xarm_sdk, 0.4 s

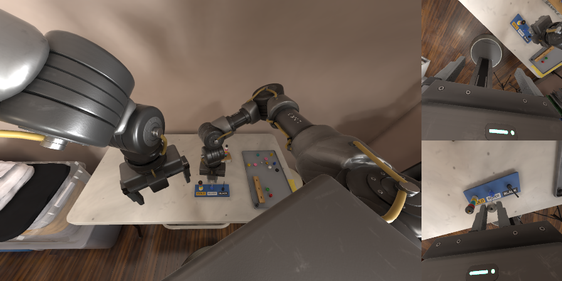R 414 -204 139, 0 0 -100, -55 -84 0, 22. L 317 -10 430, 0 0 -100, 0 -100 0, 110. Base. Camera 120 -38 780, 60 -32 -73, -47 -88 0
right.set_servo_cartesian([414.0, -203.6, 138.6, -179.9, 0.0, -33.3])
right.set_gripper_position(168)
left.set_servo_cartesian([316.8, -9.7, 429.8, 180.0, 0.0, 0.0])
left.set_gripper_position(850)
base.move(0.0, 0.0, 0.0)

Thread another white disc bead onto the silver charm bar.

right.set_servo_cartesian([414.2, -203.7, 115.9, -179.9, 0.0, -33.3])
right.set_gripper_position(0)
left.set_servo_cartesian([316.8, -10.0, 430.0, 180.0, 0.0, 0.0])
